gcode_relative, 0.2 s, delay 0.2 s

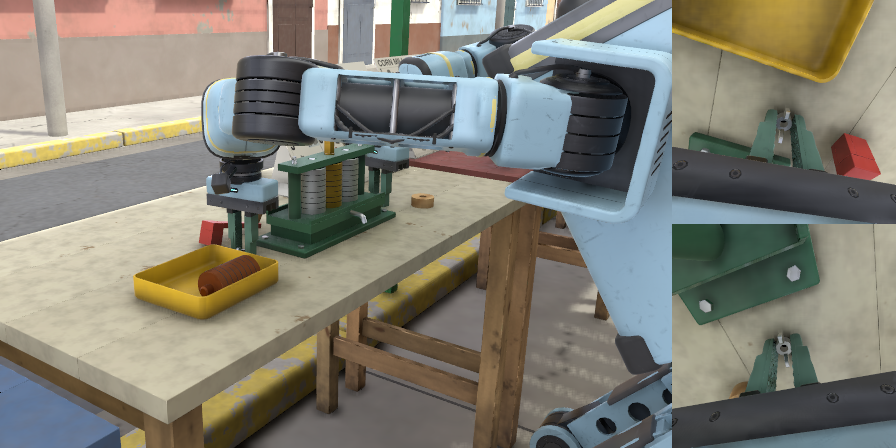R 548 -192 814, 0 0 -100, 99 -16 0, 16. L 591 205 814, 0 0 -100, 100 7 0, 17. Base. Camera -99 1039 1201, 50 -81 -30, -85 -53 1

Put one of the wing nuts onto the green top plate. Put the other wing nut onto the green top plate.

T1 G91 G1 X0.0 Y0.0 Z8.8 A0.0 B0.0 C0.0 S7.9
T2 G91 G1 X0.1 Y-0.2 Z9.1 A0.0 B0.0 C0.0 S7.7
